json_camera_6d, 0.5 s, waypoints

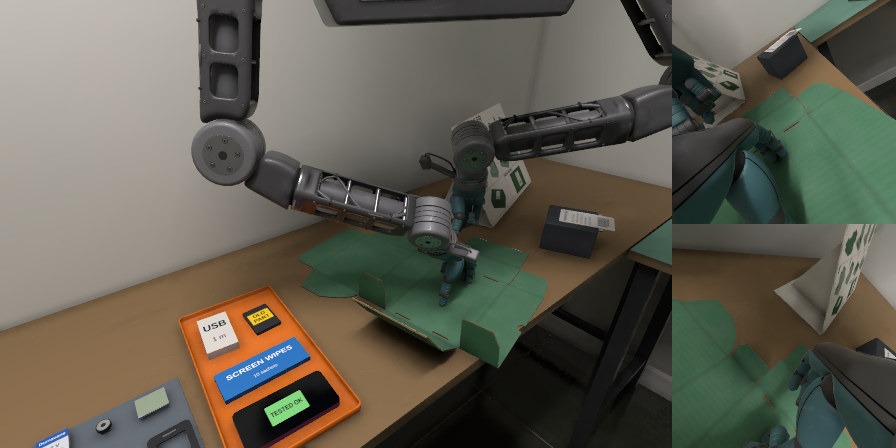R 266 27 827, -8 97 23, 45 -17 88, 28, tips 16 17 107, 16 77 107, 6 44 74, -10 40 66. L 253 136 794, 5 88 46, -67 38 -64, 88, tips 15 4 124, 24 -97 125, 6 -100 125, -10 -40 66. Base. Camera 513, -4 -89 -46
{"right": {"position": [0.266, 0.027, 0.827], "rotation": [-0.888, -0.172, 0.427, 0.453, -0.169, 0.875], "gripper": 0.028, "thumb": [0.016, 0.017, 0.107], "index": [0.016, 0.077, 0.107], "middle": [0.006, 0.044, 0.074], "ring": [-0.010, 0.040, 0.066]}, "left": {"position": [0.253, 0.136, 0.794], "rotation": [0.741, 0.277, -0.611, -0.669, 0.377, -0.640], "gripper": 0.088, "thumb": [0.015, 0.004, 0.124], "index": [0.024, -0.097, 0.125], "middle": [0.006, -0.100, 0.125], "ring": [-0.010, -0.040, 0.066]}, "base": [0.000, 0.000, 0.000]}

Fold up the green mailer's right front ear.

{"right": {"position": [0.390, 0.058, 0.808], "rotation": [-0.887, -0.173, 0.428, 0.457, -0.200, 0.867], "gripper": 0.029, "thumb": [0.017, 0.017, 0.107], "index": [0.015, 0.077, 0.108], "middle": [0.006, 0.043, 0.075], "ring": [-0.010, 0.040, 0.066]}, "left": {"position": [0.248, 0.147, 0.799], "rotation": [0.743, 0.275, -0.610, -0.669, 0.338, -0.662], "gripper": 0.087, "thumb": [0.016, 0.004, 0.124], "index": [0.023, -0.098, 0.126], "middle": [0.007, -0.099, 0.128], "ring": [-0.010, -0.041, 0.066]}, "base": [0.000, 0.000, 0.000]}
